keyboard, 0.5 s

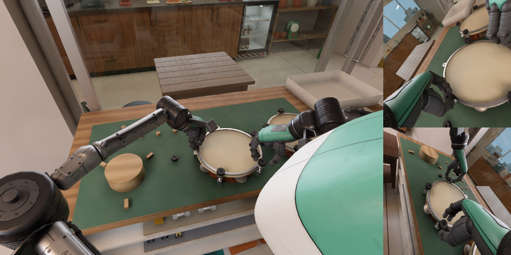R 217 474 417, 2 100 -2, -81 3 58, 30, tips 16 24 125, 24 70 125, 6 70 125, -10 41 60, -22 40 55. L 9 488 499, -1 100 -2, -48 -2 -88, 17, tips 17 -31 124, 24 -62 125, 7 -64 126, -10 -41 61, -21 -40 55. Base. Camera 569, -1 64 77, 100 1 0

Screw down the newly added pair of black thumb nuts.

R> r2 w1 q55 j1 ring 0 -1 3 little 0 -1 3 L> a3 e54 l1 x15 thumb -1 -5 -2 index 0 3 -1 middle 0 2 -1 ring 0 -1 -3 little -1 -1 -2
